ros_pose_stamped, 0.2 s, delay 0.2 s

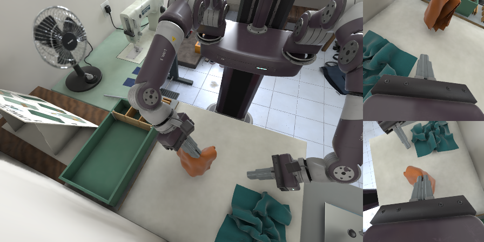R 614 -49 163, 7 61 -79, 99 -12 -1, 3. L 580 138 68, 24 -77 -59, -95 -30 0, 0. Base. Camera 814 15 657, -49 -25 -84, -39 92 -4
right_pose: {position: {x: 0.6140, y: -0.0489, z: 0.1627}, orientation: {x: -0.707, y: -0.627, z: -0.242, w: 0.219}}
right_gripper: {position: 0.0030}
left_pose: {position: {x: 0.5800, y: 0.1382, z: 0.0682}, orientation: {x: 0.720, y: -0.528, z: 0.361, w: 0.269}}
left_gripper: {position: 0.0000}
base: {forward: 0.0000, left: 0.0000, turn_left: 0.000}

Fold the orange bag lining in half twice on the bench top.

right_pose: {position: {x: 0.6178, y: -0.0529, z: 0.1696}, orientation: {x: -0.715, y: -0.619, z: -0.244, w: 0.217}}
right_gripper: {position: 0.0022}
left_pose: {position: {x: 0.5802, y: 0.1382, z: 0.0681}, orientation: {x: 0.720, y: -0.528, z: 0.361, w: 0.269}}
left_gripper: {position: 0.0002}
